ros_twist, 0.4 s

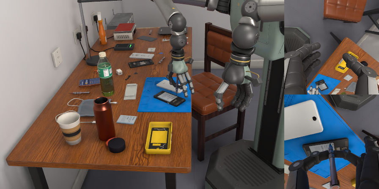R 414 -156 59, 7 2 -100, -26 96 0, 5, tips 0 -13 129, 23 81 144, 0 10 131, -23 81 144. L 472 291 216, 18 0 -98, 98 -2 18, 52, tips 0 36 145, 23 -34 146, 0 -34 146, -23 -34 146. Base. Camera 1056 971 770, -33 -80 -49, -90 42 -8

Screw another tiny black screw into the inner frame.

right_twist: {linear: {x: 0.011, y: -0.001, z: 0.000}, angular: {x: -0.02, y: 0.00, z: -2.24}}
right_gripper: {position: 0.000}
right_thumb: {thumb_x: 0.000, thumb_y: 0.000, thumb_z: 0.000}
right_index: {index_x: 0.000, index_y: 0.000, index_z: 0.000}
right_middle: {middle_x: 0.000, middle_y: 0.000, middle_z: 0.000}
right_ring: {ring_x: 0.000, ring_y: 0.000, ring_z: 0.000}
left_twist: {linear: {x: 0.000, y: 0.000, z: 0.000}, angular: {x: 0.00, y: 0.00, z: 0.00}}
left_gripper: {position: 0.052}
left_thumb: {thumb_x: 0.000, thumb_y: 0.000, thumb_z: 0.000}
left_index: {index_x: 0.000, index_y: 0.000, index_z: 0.000}
left_middle: {middle_x: 0.000, middle_y: 0.000, middle_z: 0.000}
left_ring: {ring_x: 0.000, ring_y: 0.000, ring_z: 0.000}
cmd_vel: {linear: {x: 0.000, y: 0.000}, angular: {z: 0.000}}
